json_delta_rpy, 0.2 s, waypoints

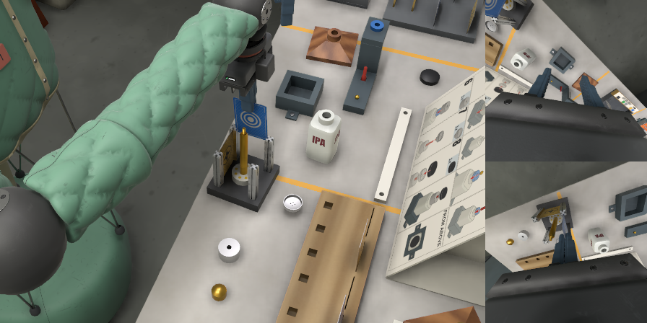R 640 -11 983, 6 -1 -100, 12 99 -1, 0. L 643 185 1041, 0 0 -100, -44 90 0, 56. Camera 886 -811 1873, -19 59 -78, 95 31 0

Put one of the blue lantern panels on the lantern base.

{"right": {"position": {"x": 5.4, "y": -0.2, "z": -10.4}, "rotation": {"roll": 0.4, "pitch": 3.4, "yaw": 0.0}}, "left": {"position": {"x": 0.3, "y": -0.2, "z": -0.3}}}
